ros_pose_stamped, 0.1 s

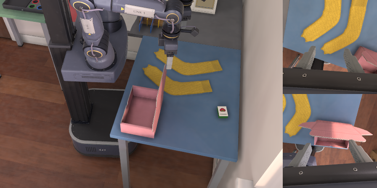R 381 -350 390, -1 0 -100, 4 -100 0, 82. L 453 -40 314, 0 0 -100, 14 -99 0, 61. Base. Camera 314 -1235 1257, -3 63 -78, 100 5 0
right_pose: {position: {x: 0.3815, y: -0.3495, z: 0.3901}, orientation: {x: -1.000, y: -0.020, z: 0.003, w: 0.000}}
right_gripper: {position: 0.0815}
left_pose: {position: {x: 0.4534, y: -0.0403, z: 0.3139}, orientation: {x: -0.998, y: -0.068, z: 0.001, w: 0.002}}
left_gripper: {position: 0.0614}
base: {forward: 0.0000, left: 0.0000, turn_left: 0.000}

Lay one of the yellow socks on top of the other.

right_pose: {position: {x: 0.4267, y: -0.3104, z: 0.3691}, orientation: {x: -0.999, y: -0.033, z: -0.001, w: 0.001}}
right_gripper: {position: 0.0455}
left_pose: {position: {x: 0.4316, y: -0.0423, z: 0.2832}, orientation: {x: -0.993, y: -0.116, z: 0.002, w: -0.002}}
left_gripper: {position: 0.0458}
base: {forward: -0.0002, left: 0.0001, turn_left: 0.000}
